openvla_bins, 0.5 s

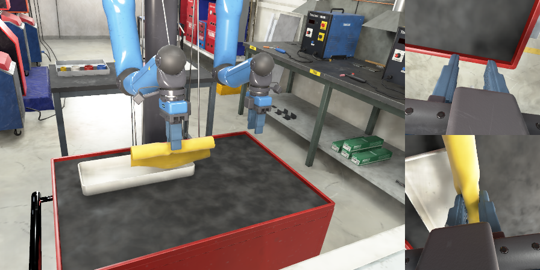R -77 24 869, 1 96 29, 41 26 -88, 20. L 186 -25 1126, -4 92 38, -38 -36 85, 38. Base. Camera 1485, 7 -89 -45

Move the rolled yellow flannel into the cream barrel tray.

71 163 110 138 125 131 0 128 128 128 128 128 128 103 128 128 128
